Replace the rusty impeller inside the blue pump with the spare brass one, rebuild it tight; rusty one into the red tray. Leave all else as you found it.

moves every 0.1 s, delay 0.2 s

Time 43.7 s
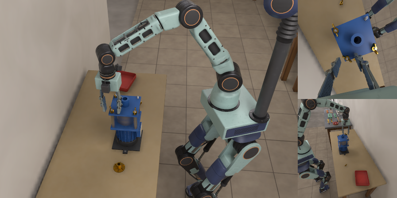C541 R454732501500600500596500471053e533633526

R500500500500537500500
R500500500500521500500
hold
hold
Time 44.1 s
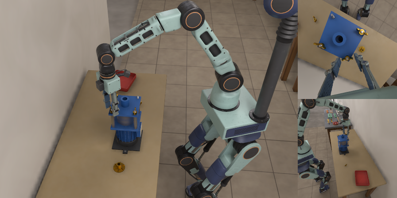C541 R454732501500600500556500417053e534632522

R500500501500500500476
hold
hold
hold
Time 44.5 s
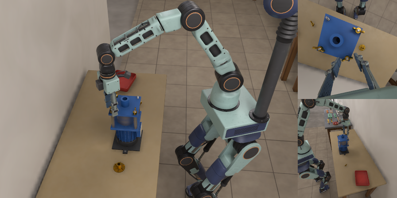C541 R454732501500600500550500414052e535632521

hold
hold
hold
hold
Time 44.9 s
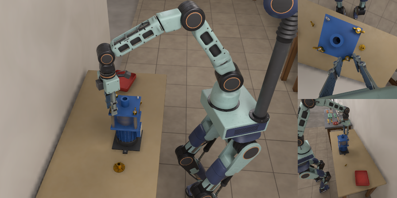C541 R454732501500600500550500414040e535632521

R500500500501482500500
R500500500501464500500e497501509
R500500500500454500500
R500500500500449500500
R500500500500447500500
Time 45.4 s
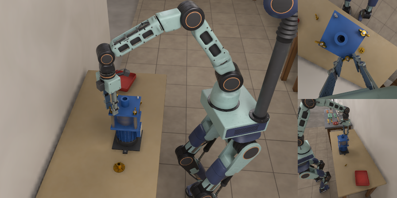C541 R454732501500600500571500430040e534632523

R500500500500446499500
R500501500500445499500
R500501500500446499500e496504513
R500501500500446499500
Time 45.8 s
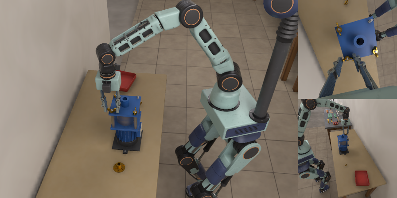C541 R454732501500600500600500502040e533632527

R500501500500446499500
R500501500500446499500e494505513
R500501500500445499500
R500501499500446499500
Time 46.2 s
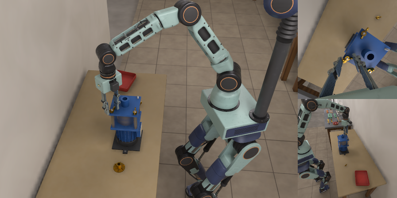C541 R454732501499600500567501574040e532634532

R500501499501445499500
R500501499501445499500e493508514
R500501499501445499500
R500501499500446499500
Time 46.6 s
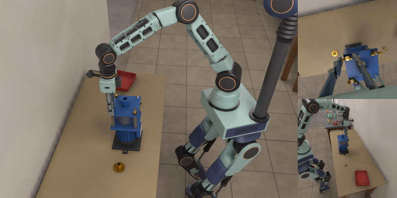C541 R454732501499600499491501600040e530635538

R500501499500446499500
R500501499500446499500e493510515
R500502499500445499500
R500502499499445499500
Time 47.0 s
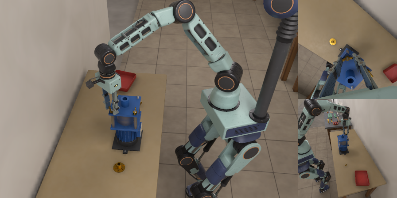C541 R454731501500600500415500553040e527640546

R500502499499446499500e493512516
R500502499499446499500
R500502499500446498500
R500502499500446498500e490516513
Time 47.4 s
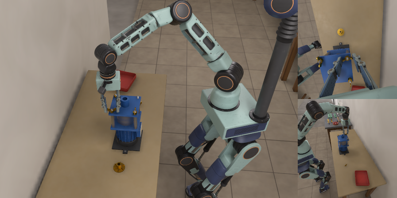C541 R454731501499600500401499484040e525643550

R500502499500445498500
R500502499500446499500
R500502498500445499500e491517512
R500502498500445499500
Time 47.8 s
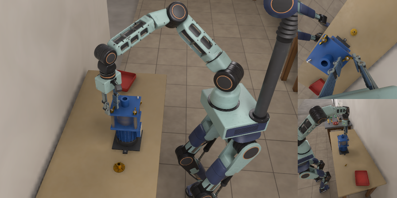C541 R454731501499600500453500412040e522650557

R500502498500448499500
R500502498500454499500e492515507
R500502498500462499513
R500502498500478499500
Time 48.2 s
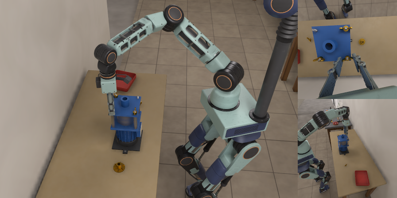C541 R454731501499600500521500402040e519655561

hold
hold
R500500500500503500500
R500500500500517500500
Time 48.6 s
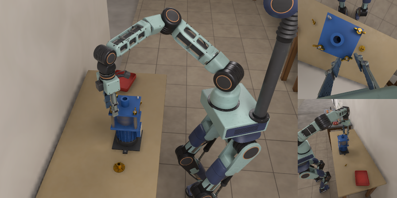C541 R454732501500600500555500416053e517659562

R500500500500534501500e504491496
R501500500500546501500
R500500500500552500500
R500499500500554500500
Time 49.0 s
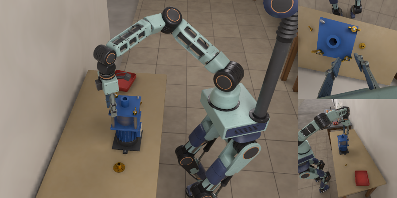C541 R454732501500600500523500403053e519655561

R500499500501554501500e507487490
R501500501501555501500
R500500501500554500500
R500499500500554500500
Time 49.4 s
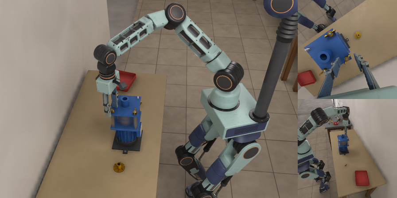C541 R454732501500600500445500417053e522649556

R500500500500553501500
R500500500500554501500e507489488
R500500500500555501500
R500500500500555500500
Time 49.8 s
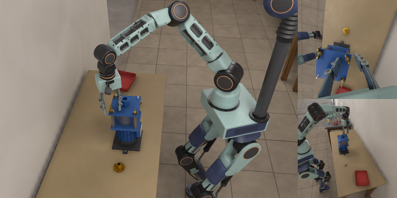C541 R454732501500600500401500483053e525643550

R500499500500555500500
R500499501500554500500e505492487
R500500500500554501500
R500500500501554501500
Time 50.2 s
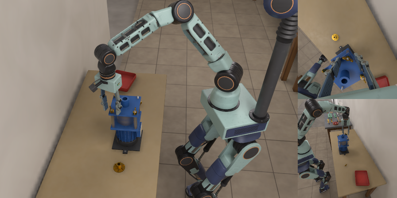C541 R454732501500600500421500561053e528639543

R500500500501554500500e504494488
R499500500500555500500
R500500500500554501500
R500499500500555501500
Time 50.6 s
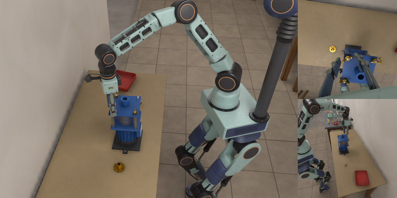C541 R454732501500600500481500598053e530636539

R500499500500554500500
R500500501500554500500e503497490
R500500500500554501500
R500500500500554501500
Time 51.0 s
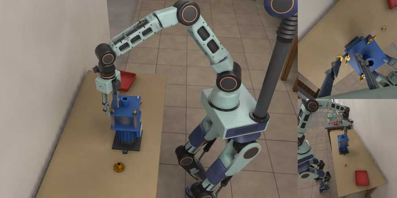C541 R454731501500600500559500581053e531634533

R500499499500554500500
R500500500500554500500
R500500500500554500500e502499492
R500500500500554500500
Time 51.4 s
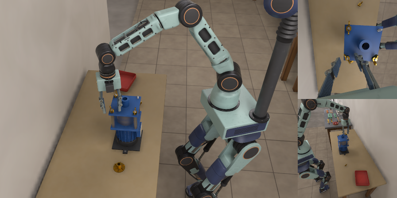C541 R454732501500600500599500512053e533633528

R500500501501553500500
R500500500501546500500
R500499499500537501500
R500500500500521501500
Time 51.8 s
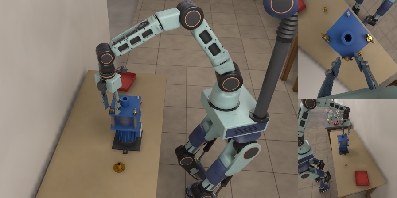C541 R454732501500600500577500437053e534632524

hold
hold
R500500500500499500476
hold
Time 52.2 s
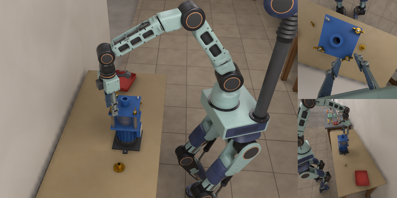C541 R454732501500600500550500414053e535632521

hold
hold
hold
hold
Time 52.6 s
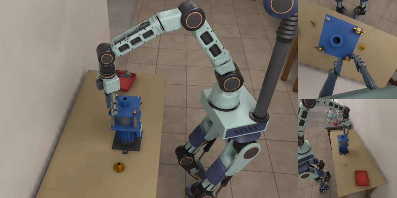C541 R454732501500600500551500414041e535631521

hold
hold
R500500500500483499500
R500500500500465499500e497502509
R500500500500454500500
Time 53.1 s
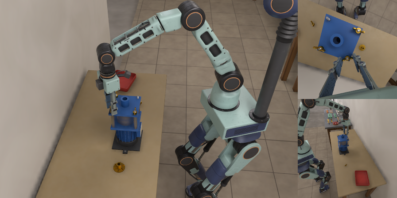C541 R454732501499600500551500414040e535631521

R500500500500448500500
R500500500500447499500
R500500500500446499500e496502513
R500500500500446499500
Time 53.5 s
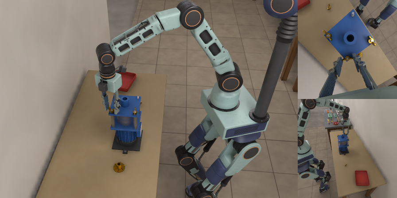C541 R454731501500600500592500462040e534632525

R500501500499446499500
R500501500500446499500
R500501500500446499500
R500501500500446498500e494506514
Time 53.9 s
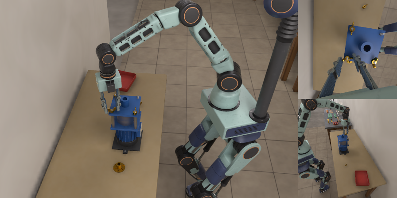C541 R454731501499600500591501542040e533633530

R500501500500445499500
R500501500500446499500
R500501499501446499500e493507513
R500501499501446499500
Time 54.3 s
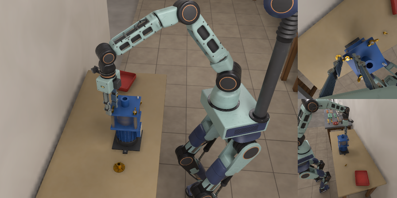C541 R454731501499600499521501598040e531635537

R500501499500445499500
R500501499500445499500
R500501499500445499500e494510515
R500501499500446499500
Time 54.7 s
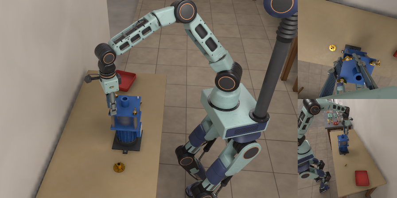C541 R454731501500600500453500588040e529637541

R500501499499446499500
R500501499499445499500e493511516
R500501499500446499500
R500501499500446499500
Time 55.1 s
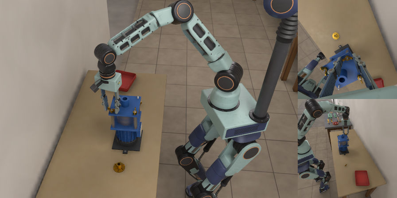C541 R454731501500600500403500525040e527641547

R500502499500445498500e491515515
R500502499500446498500
R500502499500445498500
R500501498500446498500e491517512
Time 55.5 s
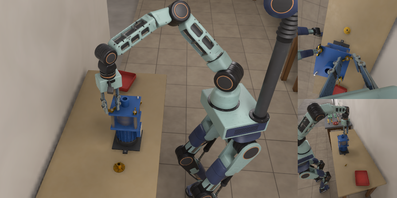C541 R454731501499600500416499446040e524646553

R500501498500445498500
R500501498500446499500
R500501498500447499500e492516510
R500501498500453499500
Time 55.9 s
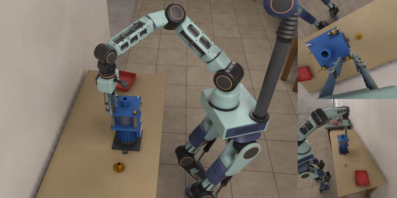C541 R454731501500600500483500402040e520652559

R500501498500464499513
R500501498500479500500
hold
hold
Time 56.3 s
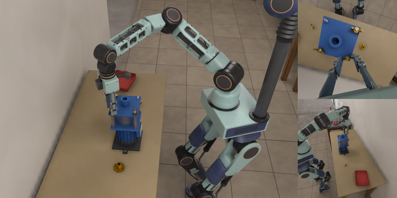C541 R454731501500600500549500413043e518658562

R500501500500503500500
R500501500500516500500
R501500500500531500500e503494497
R501499500500542500500
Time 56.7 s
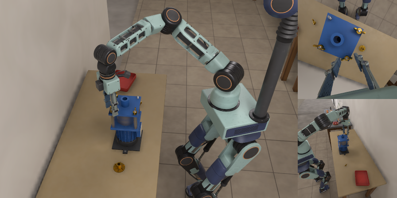C541 R454731501500600500553500415053e517658562

R500500501500548500500
R500500500500549501500
R500500500500550501500e507487491
R500500500500551501500
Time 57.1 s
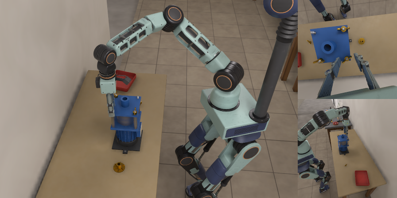C541 R454731501500600500497500400053e519654559

R500500501500550500500
R500499500500550500500
R500499500500551500500e506489489
R500500500500551501500
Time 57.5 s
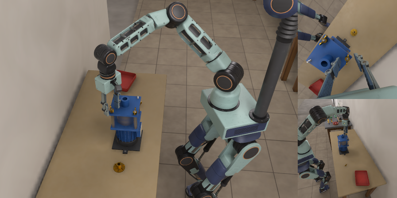C541 R454731501500600500429500429053e523647555

R500500500500550501500
R500499500500551500500e505491488
R500500500500551500500
R500500501501551500500
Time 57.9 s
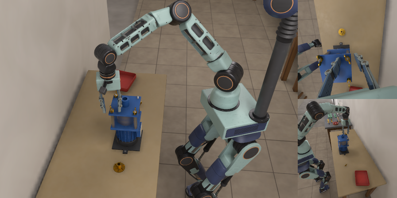C541 R454731501500600500400500498053e526642549

R501499500501549500500
R500500500500542501500
R499500500500533501500e503496495
R500500500500519500500
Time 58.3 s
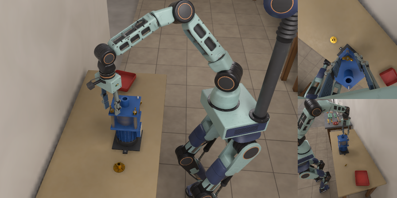C541 R454731501500600500432500574053e529638542

hold
hold
R500500500500499500476
hold
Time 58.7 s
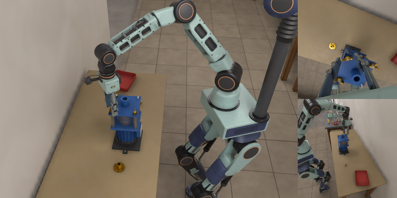C541 R454731501500600500452500588053e529637542

R500500500500500500500
hold
hold
hold
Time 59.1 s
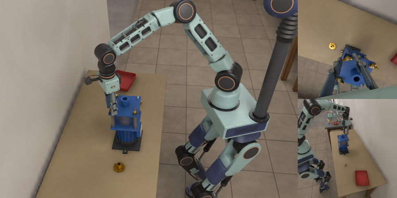C541 R454731501500600500451500587041e529637542

hold
hold
R500500500500483500500
R501500499500464500500
